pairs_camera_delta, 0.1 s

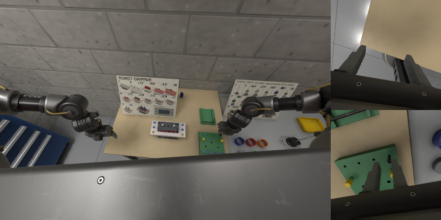R 370 149 737, 0 51 86, 99 10 -6, 22. L -334 157 654, 0 51 86, 100 -6 3, 76. Base. Camera 794, 0 -51 -86

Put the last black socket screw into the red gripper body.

R: position x=+8 y=+9 z=+13 rotation rx=+0.4 ry=-0.8 rz=-1.6 | L: position x=-1 y=+0 z=+1 | base forward=+0 left=+0 turn_left=+0.0
